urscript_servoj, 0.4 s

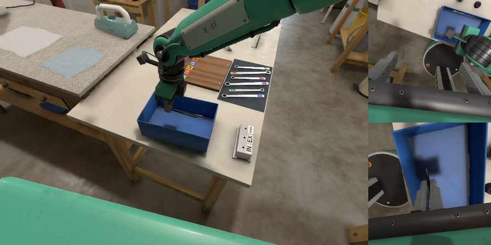R joints 125 -12 -130 88 -38 48 -18, 504 158 930, -3 11 -99, 100 -8 -4, 3. L joints 137 49 -104 95 123 -109 49, 509 293 1255, 0 0 -100, 0 -100 0, 110. Torso joints 575. Camera 128 21 1359, 60 14 -79, 22 -97 0
servoj([2.1876, -0.2095, -2.2680, 1.5423, -0.6641, 0.8311, -0.3139]) # right
rq_move(247) # right
servoj([2.3939, 0.8493, -1.8134, 1.6657, 2.1472, -1.9006, 0.8478]) # left
rq_move(0) # left
set_torso([0.575])

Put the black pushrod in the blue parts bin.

servoj([2.1296, -0.2695, -2.2357, 1.4594, -0.7401, 0.9539, -0.2408]) # right
rq_move(255) # right
servoj([2.3941, 0.8493, -1.8131, 1.6671, 2.1476, -1.8997, 0.8490]) # left
